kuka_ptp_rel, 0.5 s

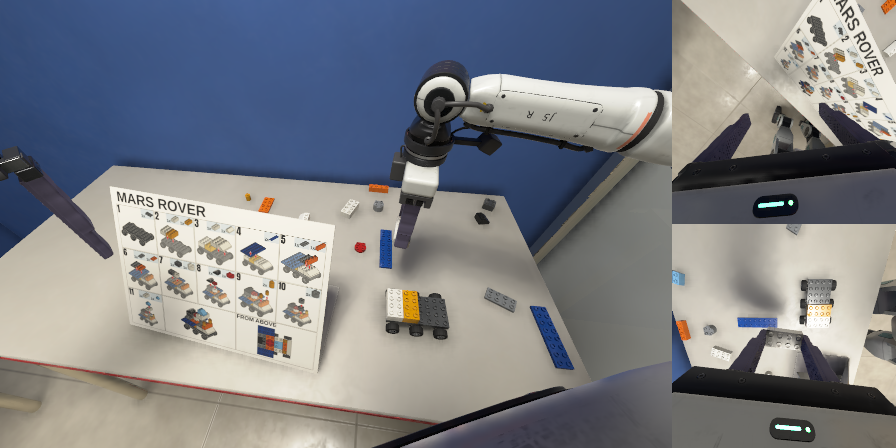R joints 92 52 -90 106 -88 91 -5, 450 -241 177, 0 0 -100, -86 51 0, 63. L joints 129 59 -108 115 -66 96 -96, 380 269 310, 0 0 -100, 50 -86 0, 128. Torso joints 397. Base. Head -15 47. Camera 147 -20 566, 66 -18 -73, -26 -97 0

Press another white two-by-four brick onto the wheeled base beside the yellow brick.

R: PTP_REL {A1 0.01, A2 0.18, A3 0.02, A4 0.12, A5 -0.01, A6 0.02, A7 -0.06}
R: GRIP(52.9)
L: PTP_REL {A1 -0.03, A2 -0.05, A3 0.03, A4 -0.09, A5 -0.02, A6 0.00, A7 -0.04}
SET_base({forward 0.0, left 0.0, turn_left -16.26})
